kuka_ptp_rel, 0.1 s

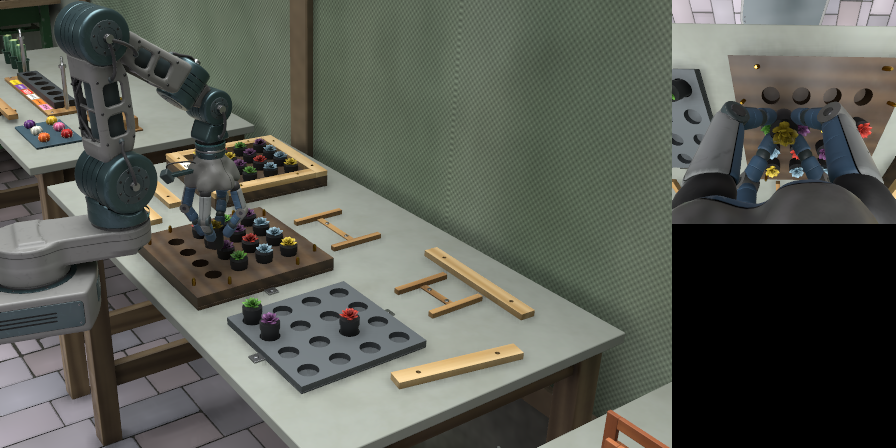R joints -2 -23 -12 146 1 46 -35, 420 95 115, 0 -1 -100, 50 87 0, 33, tips 0 -26 157, 26 0 158, 0 26 157, -26 0 158. Torso joints 577. Base. Camera 87 -1547 894, 31 85 -42, 94 -34 1

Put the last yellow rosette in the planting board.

PTP_REL {A1 -3.27, A2 -0.41, A3 0.04, A4 -0.02, A5 0.00, A6 -0.02, A7 3.68}
GRIP(18.7)
